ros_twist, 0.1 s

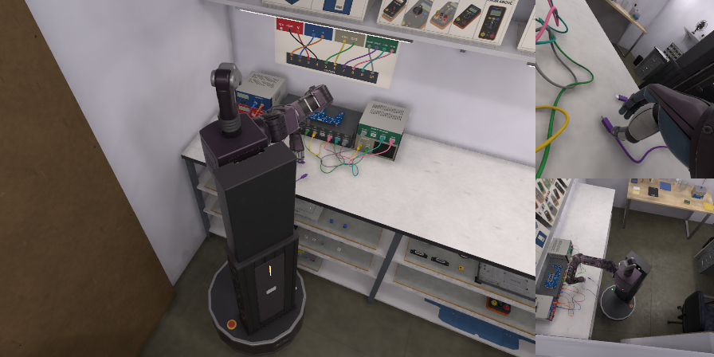R 243 -406 844, -9 -1 -100, -94 34 8, 22, tips 13 22 105, 18 57 105, 4 57 105, -10 57 102, -23 59 92. Base. Camera -767 311 2125, 58 -31 -76, -50 -87 -3

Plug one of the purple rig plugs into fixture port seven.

twist: {linear: {x: 0.028, y: -0.037, z: -0.022}, angular: {x: 0.04, y: -0.07, z: -0.91}}
gripper: {position: 0.013}
thumb: {thumb_x: -0.010, thumb_y: -0.063, thumb_z: 0.020}
index: {index_x: 0.000, index_y: 0.028, index_z: 0.010}
middle: {middle_x: 0.000, middle_y: 0.005, middle_z: 0.010}
ring: {ring_x: 0.000, ring_y: 0.000, ring_z: 0.000}
little: {little_x: 0.000, little_y: 0.000, little_z: 0.000}
cmd_vel: {linear: {x: 0.000, y: 0.000}, angular: {z: 0.00}}
